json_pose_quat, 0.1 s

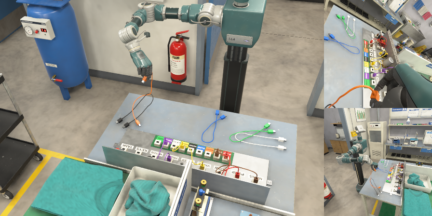R 450 -387 1084, 7 -3 -100, 50 86 1, 5, tips 15 33 123, 16 61 125, 7 45 63, -11 42 56, -22 42 51. Base. Camera 1566 133 2003, -68 -27 -68, -32 94 -5
{"arm": {"position": [0.450, -0.387, 1.084], "rotation": [0.038, 0.261, 0.965, -0.004], "gripper": 0.005, "thumb": [0.015, 0.033, 0.123], "index": [0.016, 0.061, 0.125], "middle": [0.007, 0.045, 0.063], "ring": [-0.011, 0.042, 0.056], "little": [-0.022, 0.042, 0.051]}, "base": [0.000, 0.000, 0.000]}

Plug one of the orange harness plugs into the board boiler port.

{"arm": {"position": [0.447, -0.388, 1.132], "rotation": [-0.051, 0.401, 0.914, 0.029], "gripper": 0.000, "thumb": [0.016, 0.045, 0.120], "index": [0.018, 0.049, 0.121], "middle": [0.006, 0.045, 0.063], "ring": [-0.011, 0.043, 0.055], "little": [-0.021, 0.041, 0.051]}}
